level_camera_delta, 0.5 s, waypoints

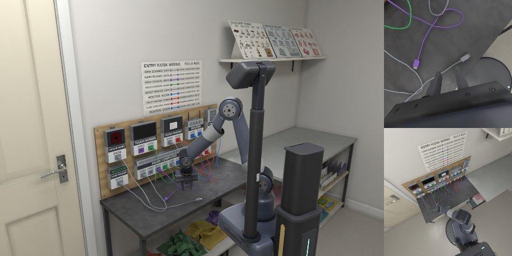R -31 717 1367, 0 93 36, 99 -6 13, 32. Base. Camera 820, 0 27 96, 100 0 0

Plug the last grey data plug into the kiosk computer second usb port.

R526499523512564501500 B500500500
